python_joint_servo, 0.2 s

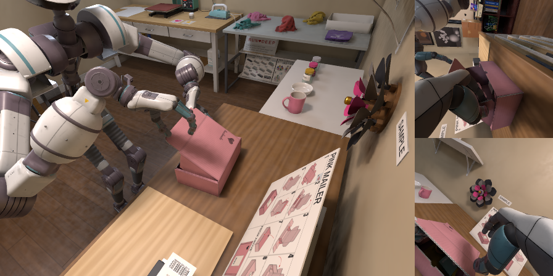R joints 79 41 -39 128 38 -81 39, 709 -85 244, 33 12 -94, 87 34 35, 68, tips 21 14 153, 30 102 154, 6 102 154. L joints 60 51 -42 128 39 -47 -41, 698 116 113, 83 3 -56, -6 100 -3, 1, tips 21 -49 152, 29 -70 154, 6 -71 153. Torso joints 435. Base. Camera 1099 -491 698, -42 61 -67, 85 53 -6
right.servo_j([1.372, 0.713, -0.687, 2.226, 0.665, -1.414, 0.680])
right.gripper.move(0.068)
right.move_thumb(0.021, 0.014, 0.153)
right.move_index(0.030, 0.102, 0.154)
right.move_middle(0.006, 0.102, 0.154)
left.servo_j([1.051, 0.896, -0.725, 2.243, 0.689, -0.812, -0.722])
left.gripper.move(0.001)
left.move_thumb(0.021, -0.049, 0.152)
left.move_index(0.029, -0.070, 0.154)
left.move_middle(0.006, -0.071, 0.153)
torso.move(0.435)
base.move(0.000, 0.000, 0.000)

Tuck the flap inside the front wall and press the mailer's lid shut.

right.servo_j([1.374, 0.615, -0.768, 2.245, 0.500, -1.449, 0.765])
right.move_thumb(0.022, 0.013, 0.153)
left.servo_j([1.042, 0.911, -0.714, 2.277, 0.687, -0.828, -0.703])
left.gripper.move(0.003)
left.move_thumb(0.021, -0.047, 0.152)
left.move_index(0.029, -0.072, 0.154)
left.move_middle(0.006, -0.073, 0.153)
